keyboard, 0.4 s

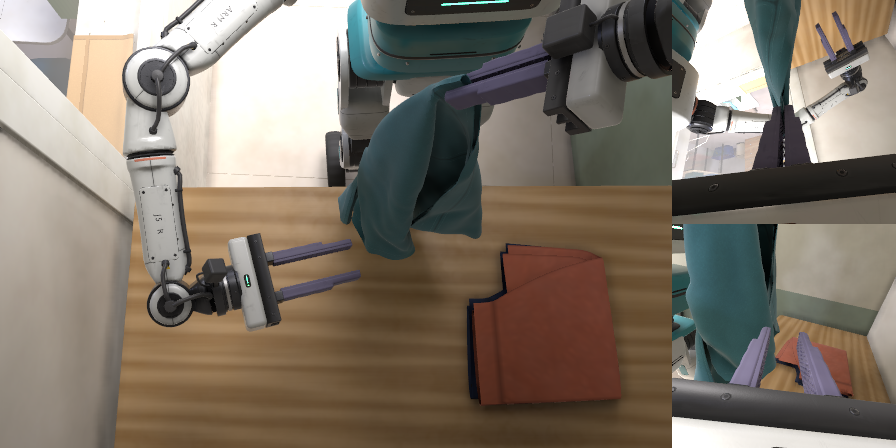R 18 865 168, 95 18 26, 26 0 -97, 37. L 133 566 290, -63 77 13, -24 -3 -97, 3. Base. Camera 1193, 0 97 25, 100 0 0

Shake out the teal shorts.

L> x1
